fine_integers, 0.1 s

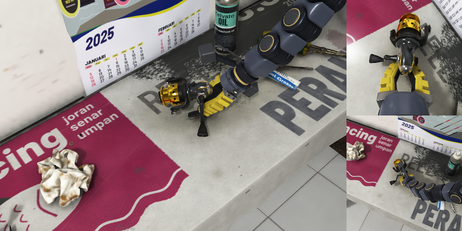R 543 136 38, 59 -32 -74, -39 -92 8, 3. Camera 785 619 564, -23 -66 -72, -92 39 -6
54255,13613,3788,26953,-5125,10121,288

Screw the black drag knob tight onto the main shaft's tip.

53993,13848,3488,26089,-4466,11346,0
